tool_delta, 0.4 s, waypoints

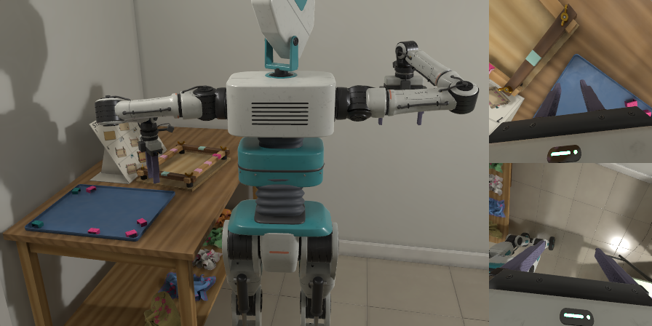R 558 546 1722, 0 100 0, 99 0 -10, 128. L -385 776 1788, -1 100 1, 49 1 -87, 49. Base. Camera 1623, -1 38 93, 100 3 0

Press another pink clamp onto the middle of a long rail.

R500500500500500500500 L468600524499500532500
